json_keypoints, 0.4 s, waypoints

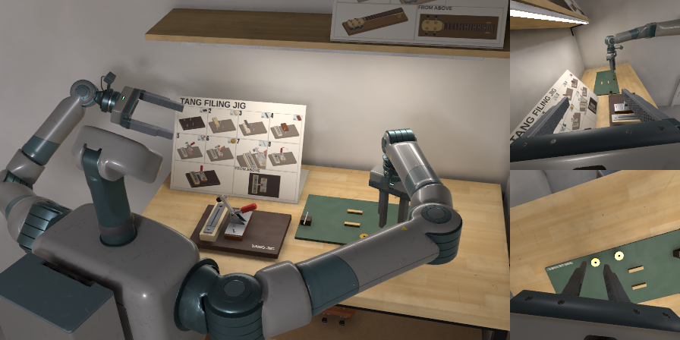R 722 -291 74, 0 0 -100, 14 99 0, 41. L 609 326 304, 42 -84 -34, -90 -42 -8, 128. Base. Camera -518 -696 1114, 69 47 -55, 53 -85 -6
{"right": {"points": [722.7, -291.4, 193.5, 718.0, -321.6, 73.5, 726.8, -260.8, 73.5]}, "left": {"points": [558.1, 426.5, 344.3, 542.3, 294.3, 298.0, 675.8, 357.1, 309.6]}, "base": [0.0, 0.0, 0.000]}

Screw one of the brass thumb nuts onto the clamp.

{"right": {"points": [722.4, -289.9, 143.2, 717.7, -320.1, 23.2, 726.5, -259.3, 23.3]}, "left": {"points": [558.0, 426.4, 344.3, 542.3, 294.2, 297.9, 675.8, 357.1, 309.7]}, "base": [0.0, -0.2, 0.000]}
